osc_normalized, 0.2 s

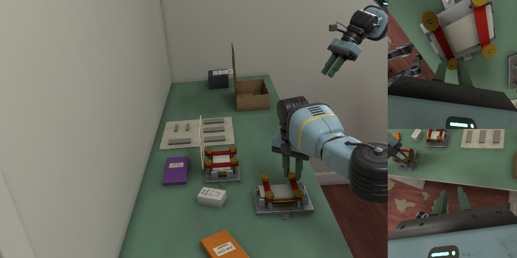R 444 -250 1068, 54 36 -76, 57 -82 0, 26. L 543 157 886, 0 0 -100, 93 -38 0, 26. Base. Camera 490 1109 1506, 31 -85 -43, -95 -29 -11

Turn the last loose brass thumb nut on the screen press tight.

[0.000, 0.000, 0.000, 0.000, 0.000, 0.000, 0.53, 0.000, 0.000, 0.000, 0.000, 0.001, -0.665, 0.75, 0.000, 0.000, 0.000]
